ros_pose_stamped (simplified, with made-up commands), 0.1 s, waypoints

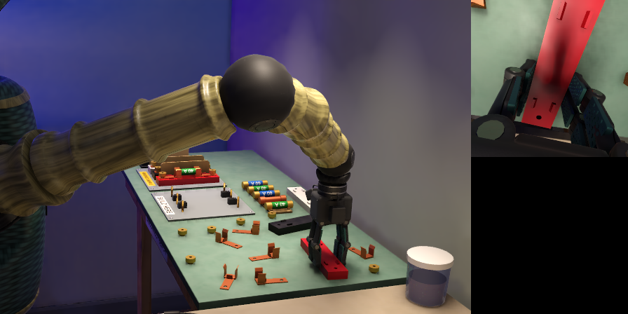R 779 -254 29, 0 -1 -100, 97 -22 0, 46. Base. Camera -19 -1398 621, 42 87 -26, 90 -43 3
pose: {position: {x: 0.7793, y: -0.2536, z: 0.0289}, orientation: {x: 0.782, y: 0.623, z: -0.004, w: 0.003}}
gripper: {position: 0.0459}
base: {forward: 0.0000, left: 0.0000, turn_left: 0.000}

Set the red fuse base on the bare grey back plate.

pose: {position: {x: 0.7746, y: -0.2403, z: 0.0589}, orientation: {x: 0.782, y: 0.623, z: -0.001, w: 0.005}}
gripper: {position: 0.0406}
base: {forward: 0.0000, left: 0.0000, turn_left: -0.001}
